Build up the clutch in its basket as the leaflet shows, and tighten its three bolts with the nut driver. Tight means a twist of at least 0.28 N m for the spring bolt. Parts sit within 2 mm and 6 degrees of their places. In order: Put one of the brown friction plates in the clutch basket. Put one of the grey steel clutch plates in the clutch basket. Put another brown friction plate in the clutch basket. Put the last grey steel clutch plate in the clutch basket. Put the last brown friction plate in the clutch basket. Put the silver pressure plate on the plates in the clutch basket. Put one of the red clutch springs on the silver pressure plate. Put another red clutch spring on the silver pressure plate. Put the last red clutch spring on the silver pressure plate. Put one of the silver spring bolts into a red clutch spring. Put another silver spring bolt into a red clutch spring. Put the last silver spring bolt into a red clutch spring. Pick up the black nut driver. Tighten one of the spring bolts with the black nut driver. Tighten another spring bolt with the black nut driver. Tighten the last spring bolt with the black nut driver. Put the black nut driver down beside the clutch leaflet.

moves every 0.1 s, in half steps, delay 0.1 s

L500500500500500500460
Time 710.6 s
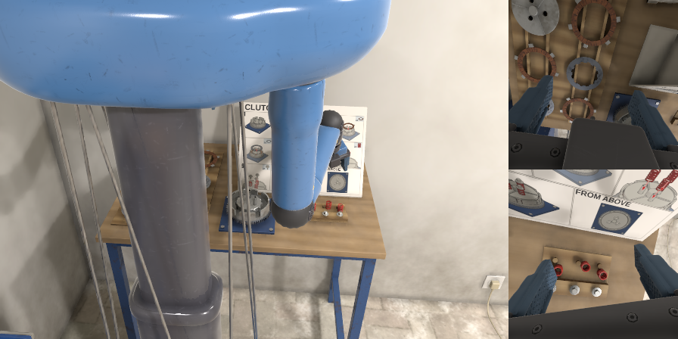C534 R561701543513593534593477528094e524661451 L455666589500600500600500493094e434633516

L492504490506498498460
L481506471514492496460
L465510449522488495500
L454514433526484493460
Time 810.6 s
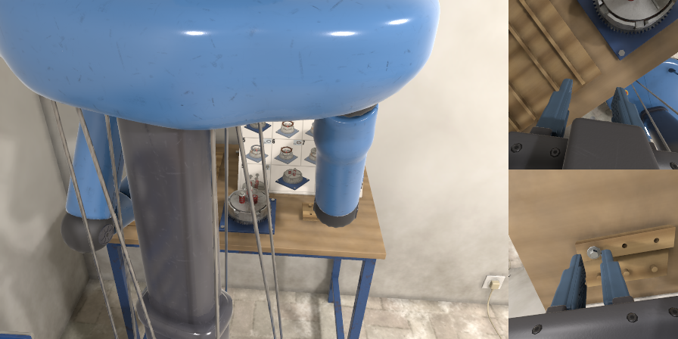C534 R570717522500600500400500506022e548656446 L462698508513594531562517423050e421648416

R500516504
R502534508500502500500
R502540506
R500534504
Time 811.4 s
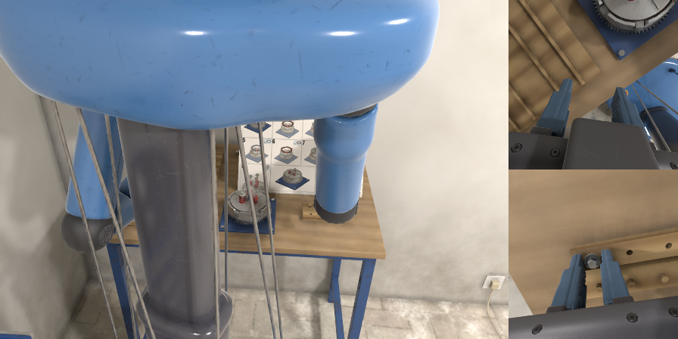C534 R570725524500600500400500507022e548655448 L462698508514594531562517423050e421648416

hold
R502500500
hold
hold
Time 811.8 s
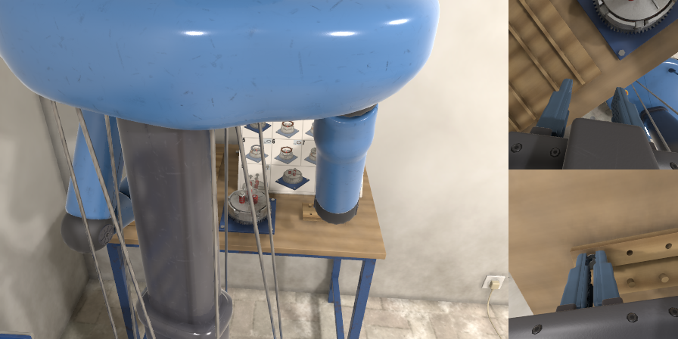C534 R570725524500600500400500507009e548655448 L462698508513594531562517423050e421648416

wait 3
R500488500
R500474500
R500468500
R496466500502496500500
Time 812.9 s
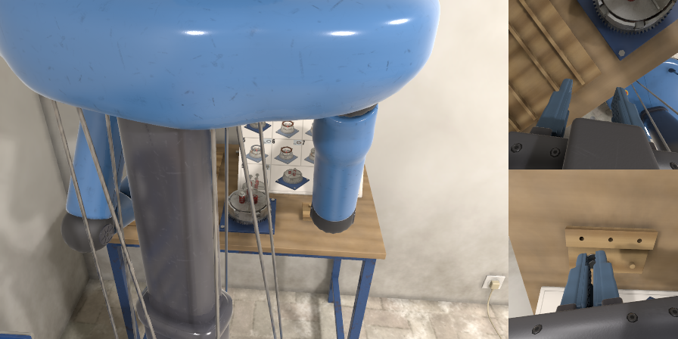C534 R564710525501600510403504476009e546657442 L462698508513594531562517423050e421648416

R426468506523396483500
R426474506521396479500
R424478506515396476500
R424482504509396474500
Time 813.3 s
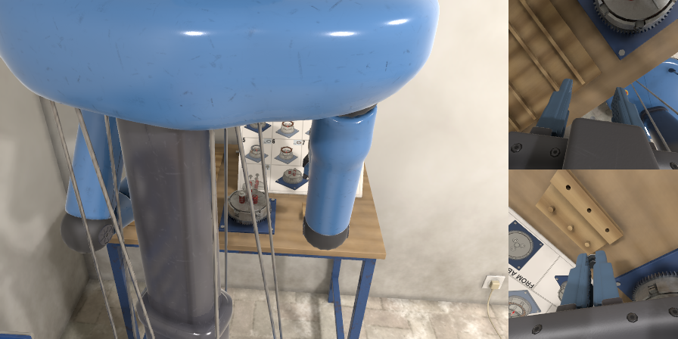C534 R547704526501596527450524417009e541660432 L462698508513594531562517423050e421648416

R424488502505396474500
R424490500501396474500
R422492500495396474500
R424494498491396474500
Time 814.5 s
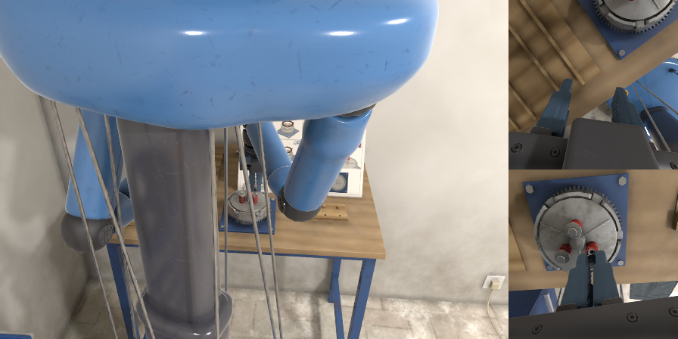C534 R503703525501600500600499507009e529654449 L462698508514594531562517423050e421648416

hold
hold
R500506500
R500512500
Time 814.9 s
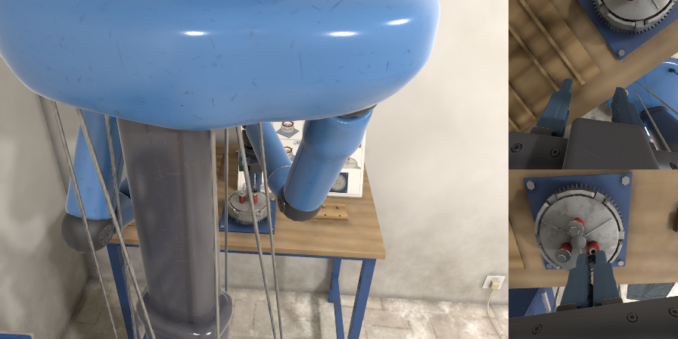C534 R503703524500600500600500508009e528654449 L462698507513594531562517423050e421648416

R500512500
R500510500
hold
hold
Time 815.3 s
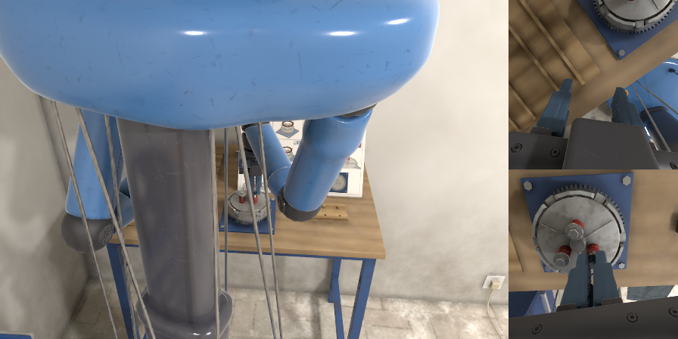C534 R503706524501600500600499507009e528654449 L462698508514594531562517423050e421648416

hold
hold
R500506500
R500510500500506500500
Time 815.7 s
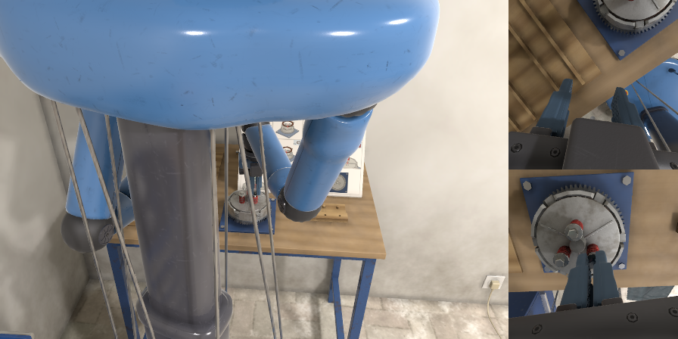C534 R503706524500600500600499507009e528654449 L462698508513594531562517423050e421648416

R500506500500546500500
R500502500500588502500
R500502500500604502500
R500502500500608500500
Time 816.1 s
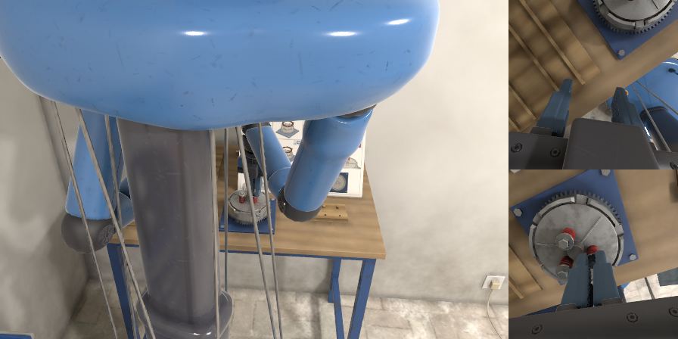C534 R503707524500600500593500464009e528654449 L462698507514594531562517423050e421648416

R500502500500608500500
R500502500500608500500
R500502500500608500500
R500502500500608500500
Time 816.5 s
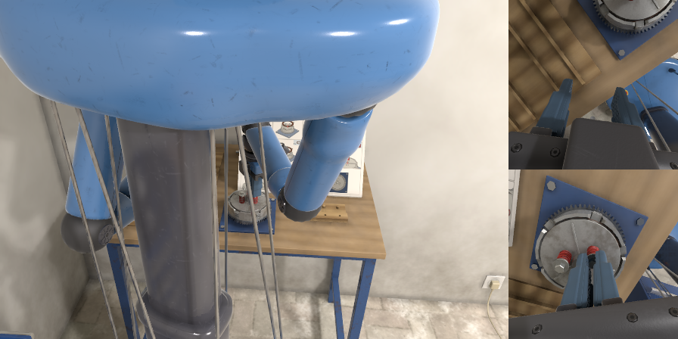C534 R503707524500600500537500407009e528654449 L462698508514594531562517423050e421648416

R500502500500610500500
R500502498502610500500
R500502498502608500500
R500502498500608500500
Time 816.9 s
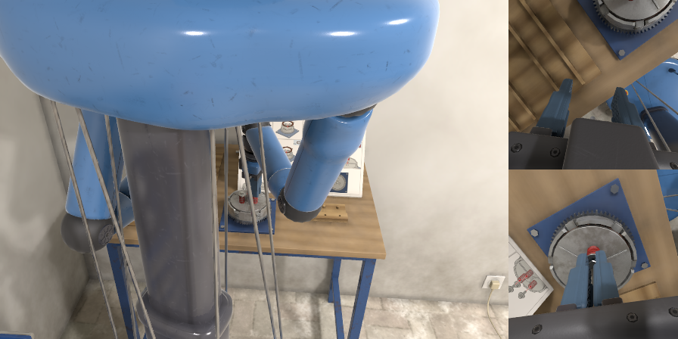C534 R503707524500600501456501410009e529654449 L462698508514594531562517423050e421648416

R500502498500608500500
R500502498500608500500
R500502498500608502500
R500502498500608502500
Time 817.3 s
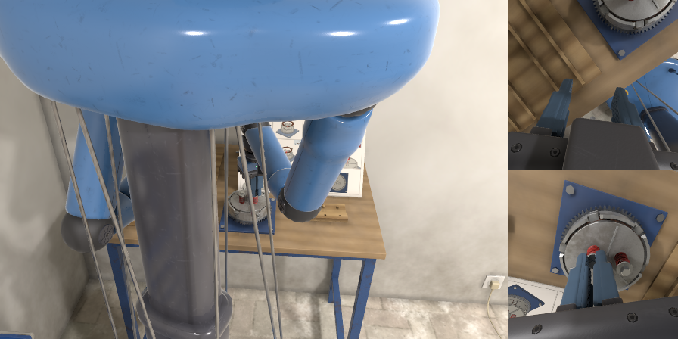C534 R503707524500600500404501471009e528654449 L462698508514594531562517423050e421648416

R500502498500610500500
R498502498500608500500
R498502498500608500500
R498502498500608500500
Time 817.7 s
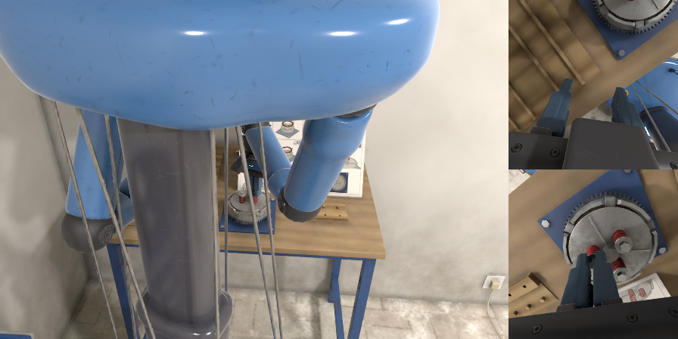C534 R503707524500600500414500551009e528654449 L462698508513594531562517423050e421648416

R498502498500610502500
R498502500500608500500
R498502500500608500500
R498502500500608500500
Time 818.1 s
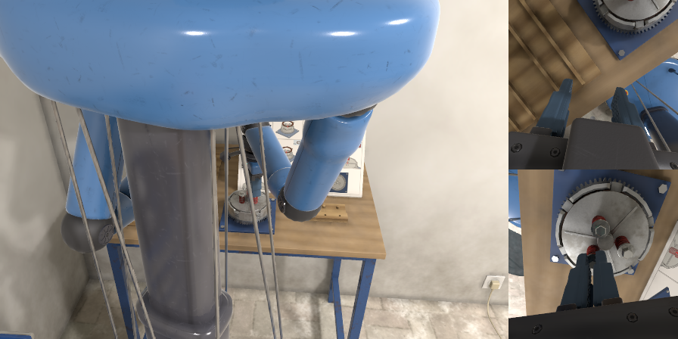C534 R503707524501600500479500598009e528654449 L462698508513594531562517423050e421648416

R498502500502608500500
R498502500502608500500
R498502500500608500500
R498502500500602502510
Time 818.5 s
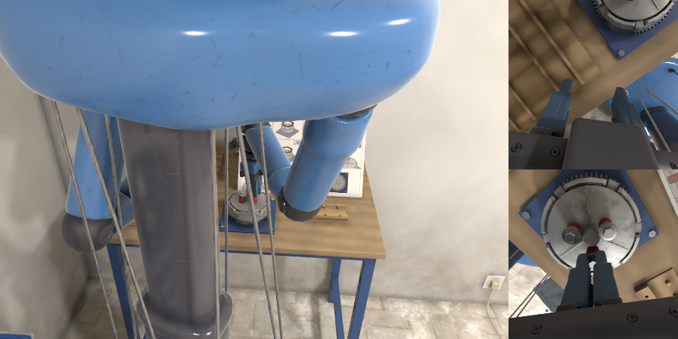C534 R503707524501600500558500581009e528654449 L462698508513594531562517423050e421648416

R498500500500564502508
hold
R498500500500502500500
R500500500
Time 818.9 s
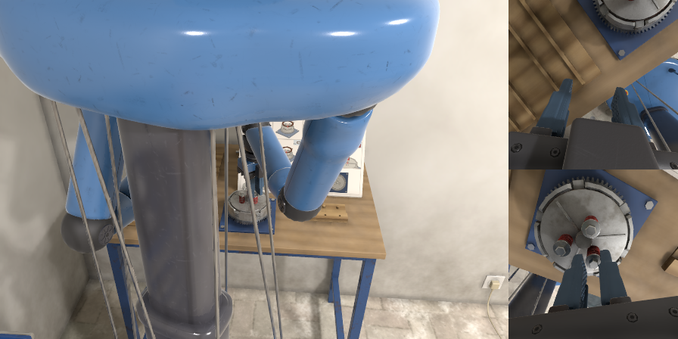C534 R503708524500600500584500554019e528654449 L462698508513594531562517423050e421648416

hold
hold
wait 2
R500488500
R502476500502500500500
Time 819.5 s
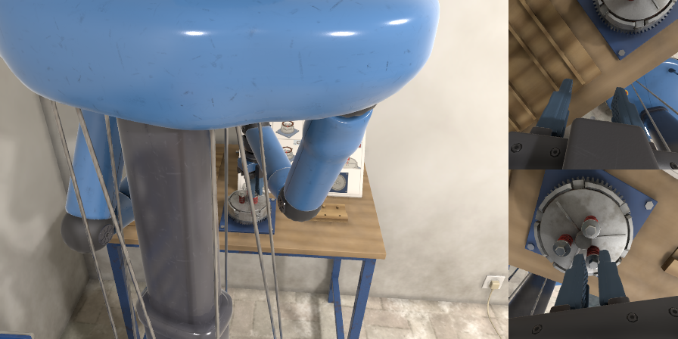C534 R503708524500600500584500554017e528654449 L462698508513594531562517423050e421648416

R514466504508502502500
R532466509514504504500
R557482520524508511500
R579500528534510515500
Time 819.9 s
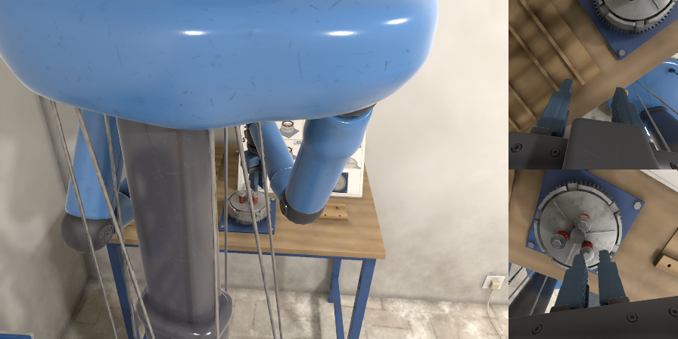C534 R506701525498600506585499553017e530655447 L462698508514594531562516423050e421648416

R587516529536510515500
R581522526534510513500
R563522522528508511500
R542518515520504509500
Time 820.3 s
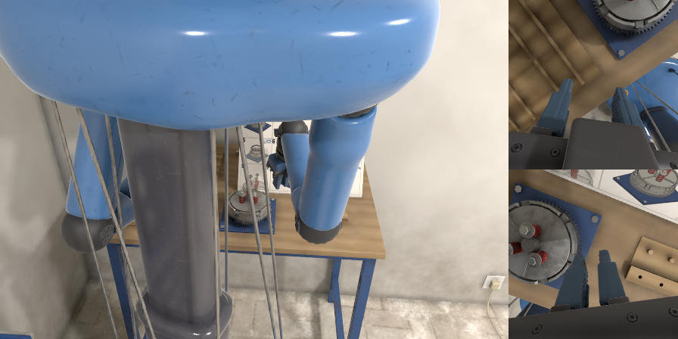C534 R524703531489595531589496545017e538659435 L462698508513594531562517423050e421648416

R520510509
hold
hold
hold
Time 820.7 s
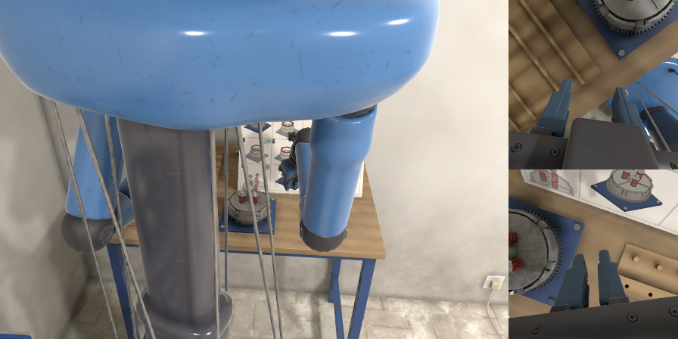C534 R530706534486591539590496543017e539660431 L462698508514594531562517423050e421648416

hold
B500498502
B499495504
B498492508
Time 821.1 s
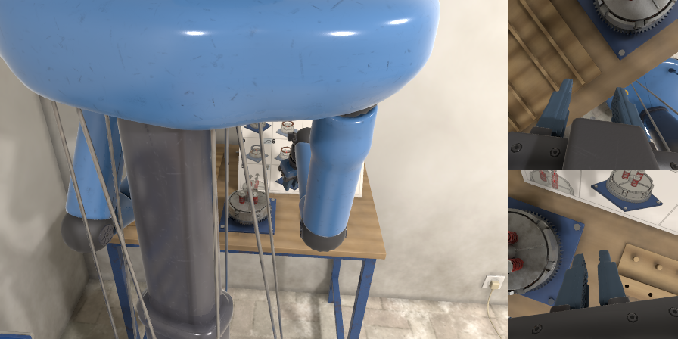C534 R530706534486591539590496543017e539660431 L462698507513594531562516424050e422648416

B498488511
R502498498502500500500 B497484514
B496481517
B496479520
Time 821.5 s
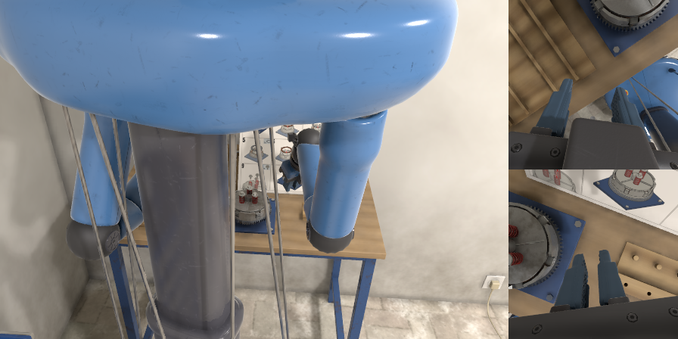C534 R530706532484591539588495547017e543660430 L463698503512594532565516426050e426648411

B496476523
B495472526
B495469529
R502500498 B495466531
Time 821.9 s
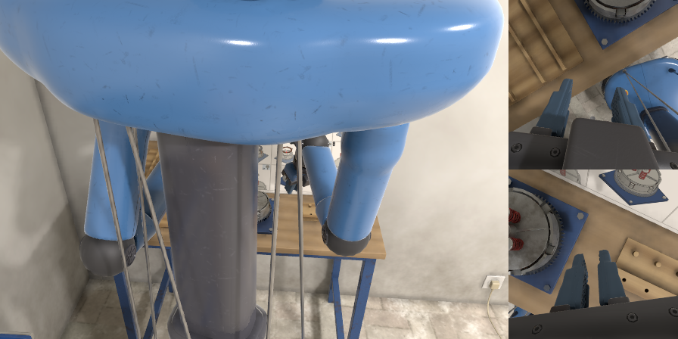C534 R531706529482591538585495553017e551660428 L467698495510594532570516431050e436648401

B494464534
B493461536
B493459538
B493456541
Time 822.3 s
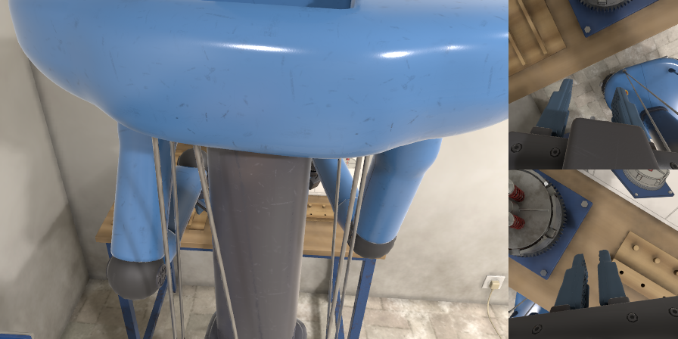C534 R534706525478591535578495562017e564660427 L473698484506594533577516439050e452648388

B493454543
B493453544
B493451546
B492449547
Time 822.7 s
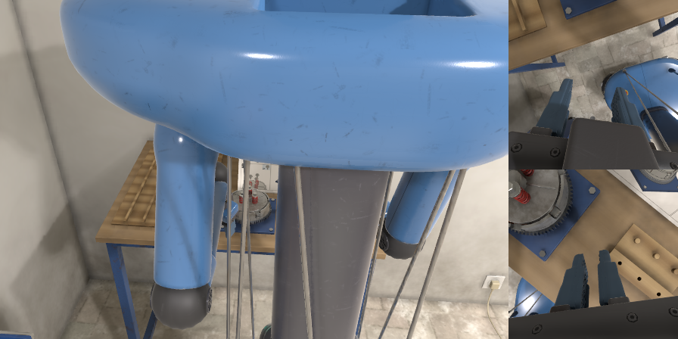C534 R537706520473591532569495572017e580660427 L482698472502594534585517450050e473648374

B492448548
B492447550
B492446551
B492445551
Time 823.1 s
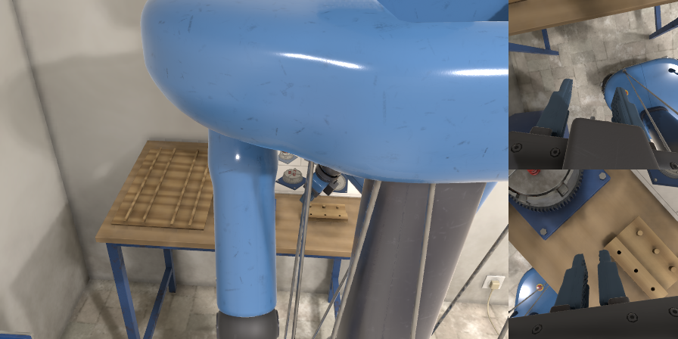C534 R542706515468591528558495582017e598660429 L495698459497594534592517463050e501648361

B492444552
B492443553
B491443553
B491444552
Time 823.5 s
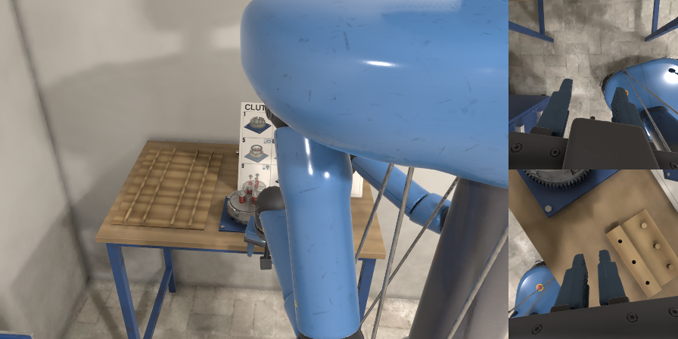C534 R547706511464591522544495590017e616660435 L510698448491594533596516479050e531648352

B492444552
B492445551
B492446551
B492447550
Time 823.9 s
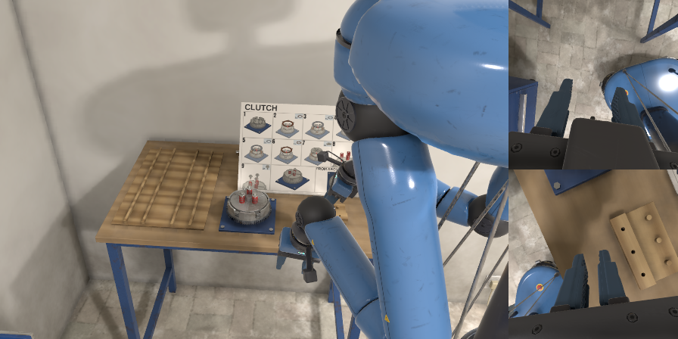C534 R554706507461591516529495596017e634660444 L527698439486594531598517494050e563648349

B492447549
B492448547
B492450546
B492452545
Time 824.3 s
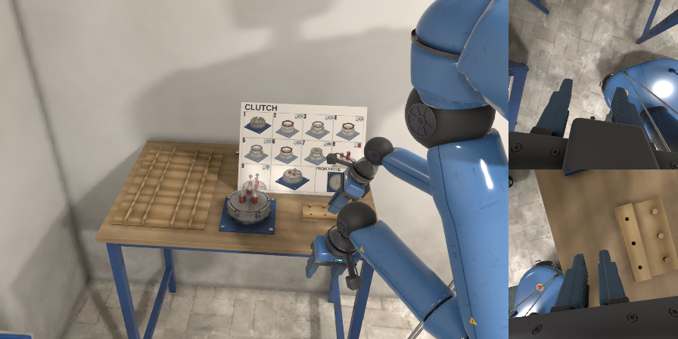C534 R560706505459591510514495599017e649660455 L544698434482594529598517509050e594648350

B493454544
B493456542
B493458539
B494461536
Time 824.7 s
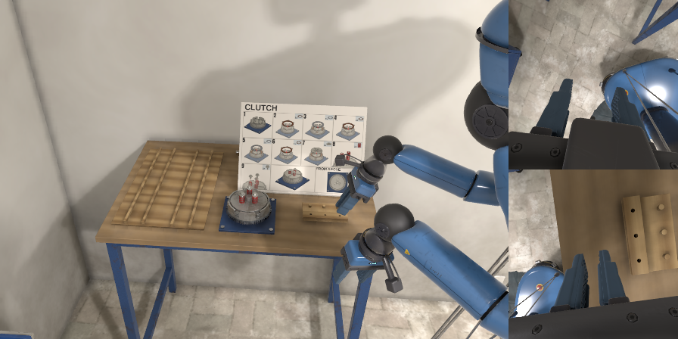C534 R566706504458591505501495600017e661660466 L559698432478594526596517522050e620648354

B494463535
B494466532
B494468530
B495471527
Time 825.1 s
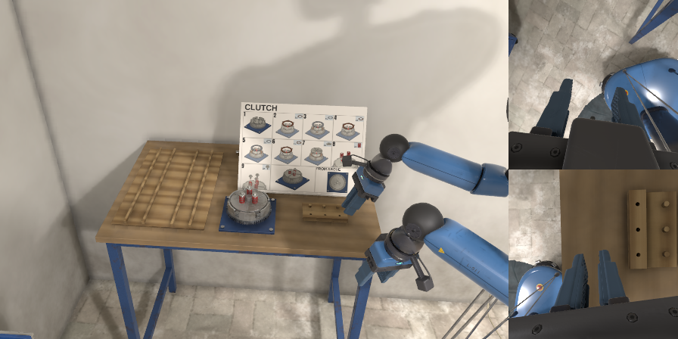C534 R570706504458591500490495599017e669660476 L571698431475594523593517532050e641648361

B496474524
B496477521
B496481518
B497484515
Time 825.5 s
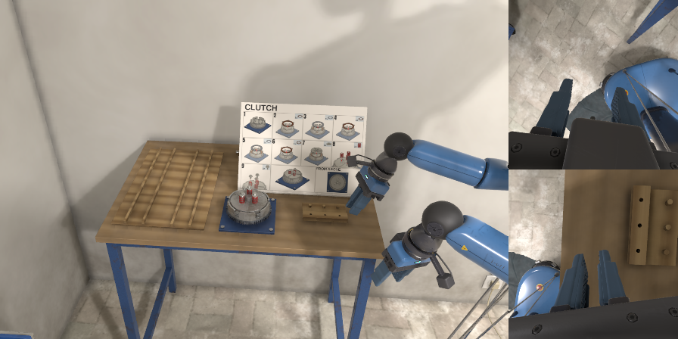C534 R573706504458591497483495598017e674660484 L580698431474594521591517539050e655648367

L498500498 B498487512
B498490509
B499494506
hold
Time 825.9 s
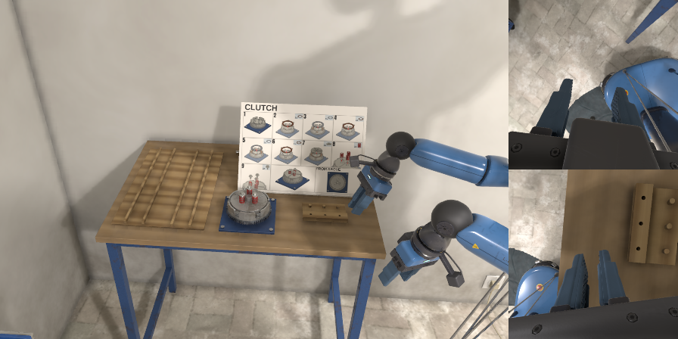C534 R575706504458591496480495598017e677660488 L584698432473594521589517542050e662648370

B501496503
B504489509
B507480517
B511470525
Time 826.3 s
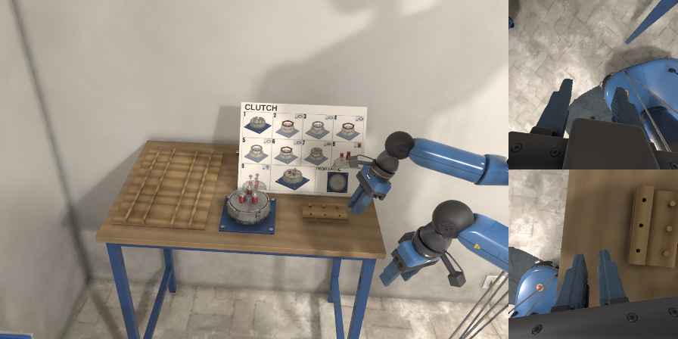C534 R574706504458591495478495597017e677660491 L584698432473594520589516544050e664648373

B514462531
B518455537
B520449542
B522445547
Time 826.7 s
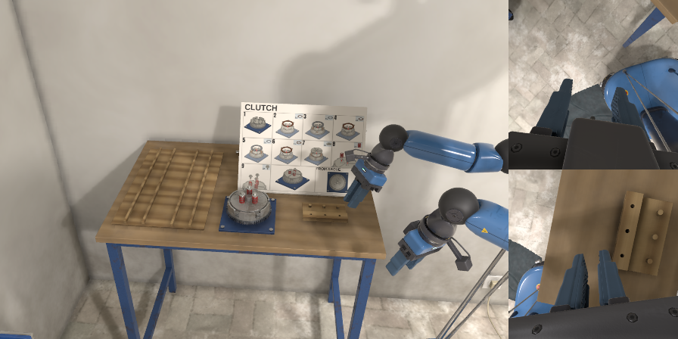C534 R572706513459591491468495595017e676660507 L590698442471594517584517552050e674648388

B524442550
B525440552
B526438553
B525438552
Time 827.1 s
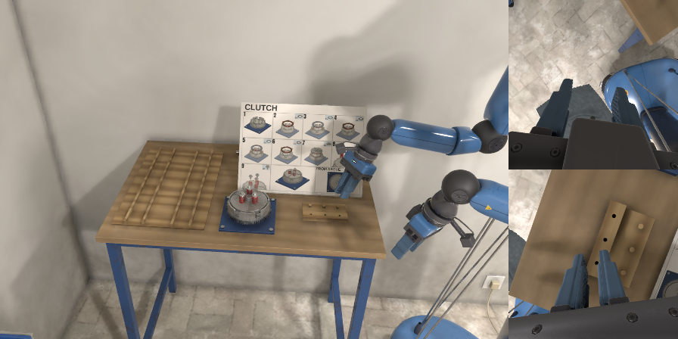C534 R567706523461591485454495588017e671660533 L596698456468594513574516565050e687648416

B524440551
B523444548
B522448545
B519454539
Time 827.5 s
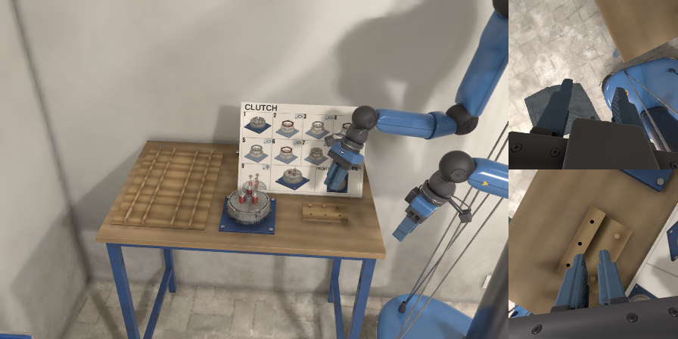C534 R561706534464591478441495580017e661660560 L599698472467594507564517575050e696648446

B515461534
B512468527
B509476521
B506484513
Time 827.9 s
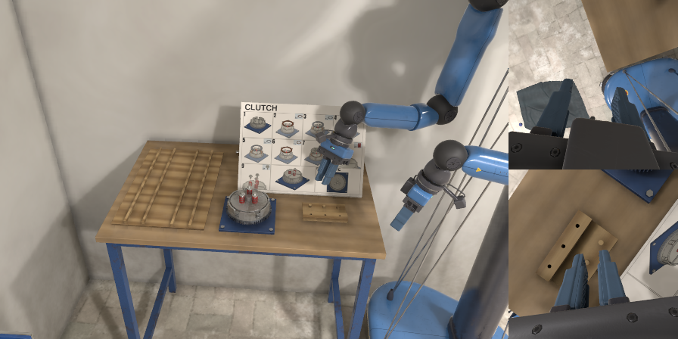C534 R555706540466591475433495574017e652660576 L600698482466594504556517581050e699648467

B502493506
hold
hold
hold
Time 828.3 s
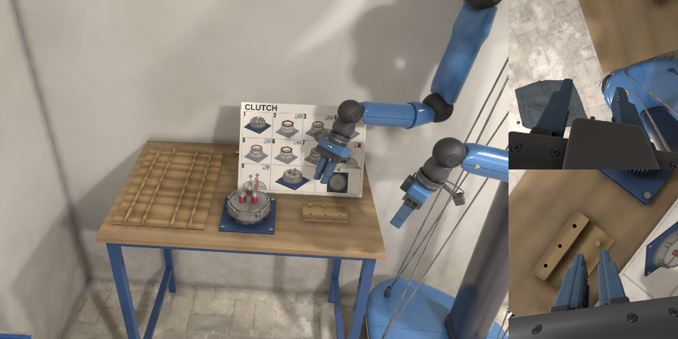C534 R555706540467591474432495573017e650660580 L600698483466594503554517582050e699648472

hold
hold
R491478518502500506529 B500500500
R483452532504498512500
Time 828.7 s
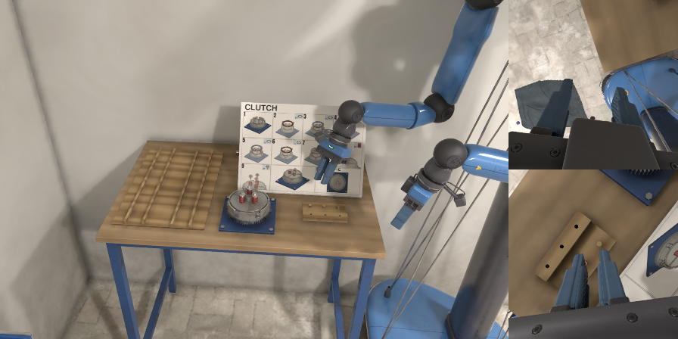C534 R555705540466591475432495573017e650660580 L600698483466594503554517582050e699648472

R479430543503498518500
R474418553503500520500
R472414559503500520500
R470414563503500520500
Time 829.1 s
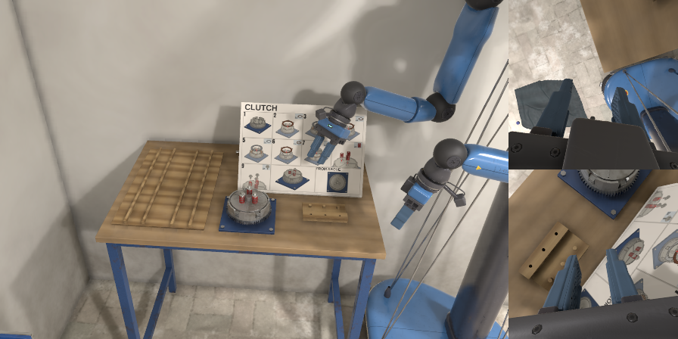C534 R550689551454586477433483572040e652660581 L600698482466594504554516582050e699648472

R470418565503502518500
R472420563504504514500
R474422563502506512500
R476424565500508510500
